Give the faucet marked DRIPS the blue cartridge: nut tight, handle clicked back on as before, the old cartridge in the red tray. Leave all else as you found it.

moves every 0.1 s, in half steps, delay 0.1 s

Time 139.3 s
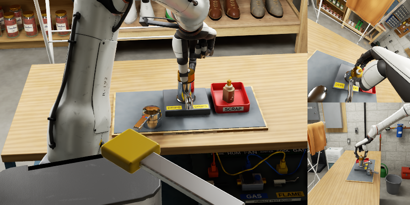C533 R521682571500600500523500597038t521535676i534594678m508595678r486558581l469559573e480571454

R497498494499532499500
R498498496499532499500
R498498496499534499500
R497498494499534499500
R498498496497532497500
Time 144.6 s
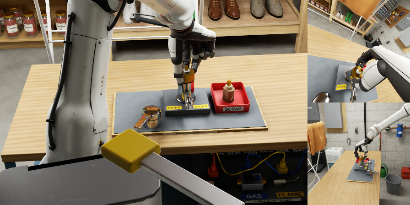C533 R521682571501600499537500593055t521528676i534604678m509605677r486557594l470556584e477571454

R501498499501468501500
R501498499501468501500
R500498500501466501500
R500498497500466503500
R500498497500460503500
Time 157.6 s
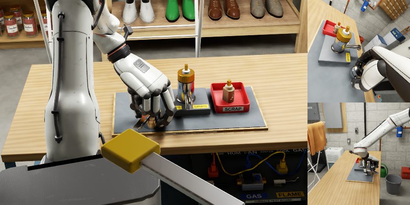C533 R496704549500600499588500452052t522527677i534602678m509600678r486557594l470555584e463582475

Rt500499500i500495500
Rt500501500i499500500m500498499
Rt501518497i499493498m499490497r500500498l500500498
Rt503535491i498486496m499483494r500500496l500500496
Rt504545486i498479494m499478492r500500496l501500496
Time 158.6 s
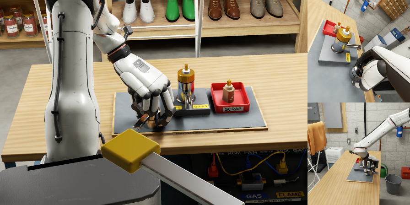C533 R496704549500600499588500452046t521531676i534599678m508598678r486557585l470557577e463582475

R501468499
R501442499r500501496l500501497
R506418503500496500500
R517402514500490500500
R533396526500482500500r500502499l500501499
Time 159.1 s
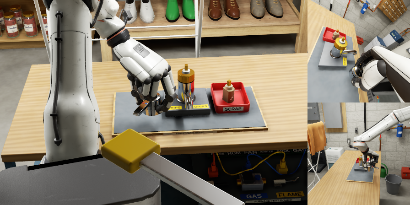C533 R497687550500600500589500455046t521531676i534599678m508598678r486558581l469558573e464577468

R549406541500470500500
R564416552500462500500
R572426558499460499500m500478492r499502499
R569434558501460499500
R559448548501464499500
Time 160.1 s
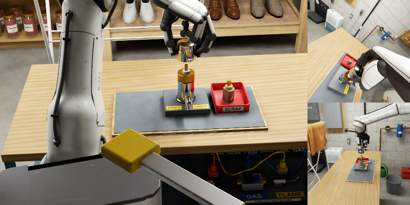C533 R522664571500600499600500503046t521531676i534599678m509598678r485561579l469559572e471576466

R499514499503500500500
hold
hold
hold
R500512497
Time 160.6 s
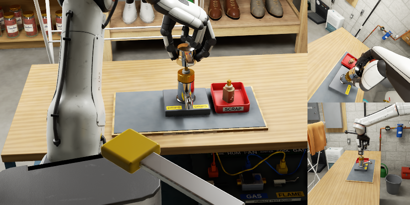C533 R522666571500600500600500503046t521531676i534599678m509598678r485561579l469559572e471576466

R500526497
R500538497
R500540497
R500534497
R498524496
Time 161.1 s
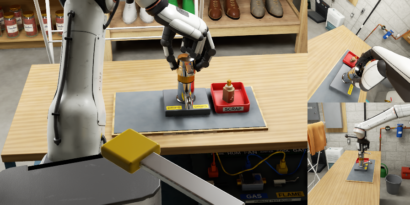C533 R522676571500600499600500503046t521531676i534599678m509598678r485561579l469559572e472578469

R500520497
R499516499
R500508497
R500504497
hold
hold
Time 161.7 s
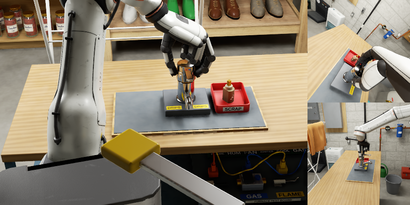C533 R522679571500600500600500503046t521531676i534599678m509598678r485561579l469559572e472578469

R500510497
R500518497
R500522497
R500528497
R500534497
R500538497
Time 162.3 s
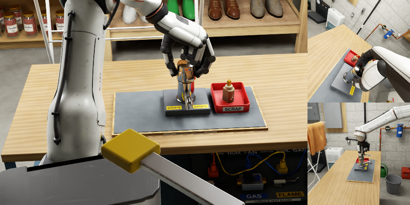C533 R522680571501600501600499503046t521530676i534598677m509597677r485561579l469559572e472579470

R499538499
hold
hold
R499526499
R499516499
R499508499
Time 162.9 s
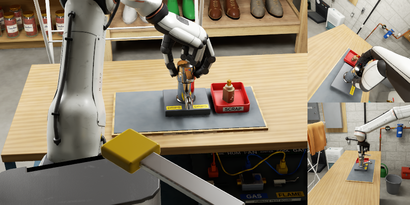C533 R522680571500600501600500503046t520530676i534598677m509597677r485561579l469559572e472579470

R499500499
R499496499
R499494499
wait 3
R500496497t502523495i499489498m500489497
R500498497t500499500i500499500m500499500
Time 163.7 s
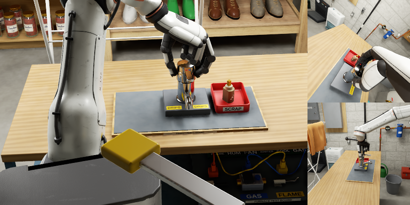C533 R522679571501600500600500503047t521530676i534599678m509598678r485561579l469559572e472579470

Ri500501500m500501500
R499500499t500499500i500502500m500501500
Rt500499500i500502500m500502500
R499498499t500498500i500502500m500502500
R500486497t500493500i500508500m500510500r500497504l501498504
R500470497t501490500i500514500m500517499r500496505
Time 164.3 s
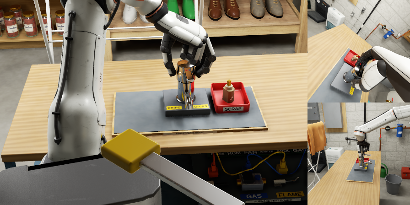C533 R522679571500600500600500503054t520526676i534602678m509601678r485561579l469559572e472579470

R500450497t501487500i499518500m500519500r500497509l501497508
R498438493t501485500i499518500m500517500r500499507l500499505
R491436475r500499505
R483440454r500500503l501500502
R477436431m500502500r500500503l501500502
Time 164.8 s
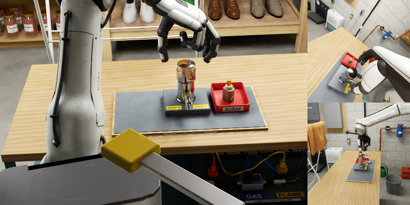C533 R520663566500600500600500503098t522507677i533627678m509626678r486557590l469556580e470573461

R474436420r500500503l501500502
R474442426l500500503
R477452437
R485466458r500500501l501499502
R491478475
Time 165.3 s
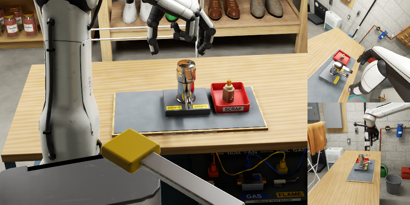C533 R514649549500600501600499503099t521506676i533627678m509627678r486557593l469556584e466566441

R495490487
hold
hold
hold
hold
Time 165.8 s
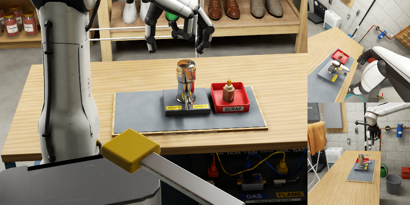C533 R513648547500600500600500503099t521506676i533627678m509627678r486557594l470555585e466565440

hold
hold
hold
hold
hold
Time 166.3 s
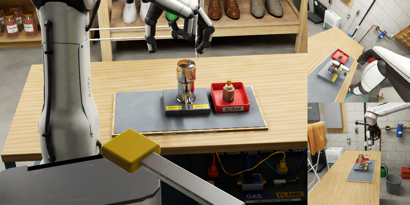C533 R514648547500600500600500503099t521506676i533627678m509627678r486557594l470555585e466565440

hold
hold
hold
hold
hold
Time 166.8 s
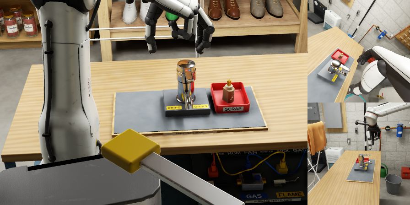C533 R514648547500600500600500503099t521506676i533627678m509627678r486557594l470555585e466565440

done
